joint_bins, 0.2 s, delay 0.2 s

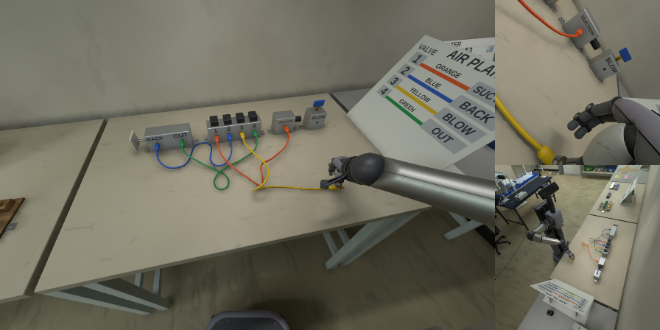R joints 145 64 22 119 -122 -48 63, 500 -275 898, 5 -15 -99, 100 -3 5, 32, tips 13 17 104, 20 62 105, 5 62 105, -8 33 56. Torso joints 715. Base. Head 0 49. Camera 129 -2 1386, 66 0 -75, 0 -100 0

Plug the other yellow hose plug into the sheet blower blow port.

122 127 128 127 121 131 133 100 128 128 128 128 128 128 128 128 128 128 128 128 128 128 128 128 128 128
